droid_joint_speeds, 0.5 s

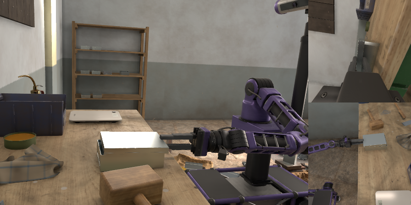R joints -94 114 -99 89 62 9 139, 616 424 53, 100 3 3, 3 -5 -100, 18. Torso joints 57. Camera 838 1155 317, -24 -95 -19, -97 24 6

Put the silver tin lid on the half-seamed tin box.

[0.01, -0.14, 0.10, -0.01, 0.01, -0.05, -0.07, 0.82, 0.000]
